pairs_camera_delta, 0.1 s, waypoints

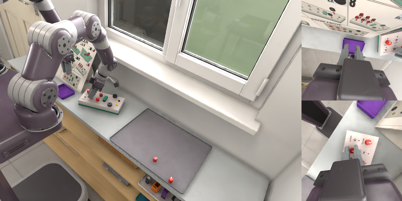R -322 -32 1076, -55 69 48, -17 -65 74, 16. L -474 -167 1131, -13 77 63, 79 47 -40, 22. Base. Camera 1507, 13 -77 -63

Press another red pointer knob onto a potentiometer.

R: position x=+0 y=+7 z=+5 rotation rx=-0.7 ry=+0.4 rz=-0.1 grip=-16 | L: position x=+1 y=+0 z=-1 rotation rx=+0.1 ry=+0.0 rz=-0.1 | base forward=+0 left=+1 turn_left=+0.0
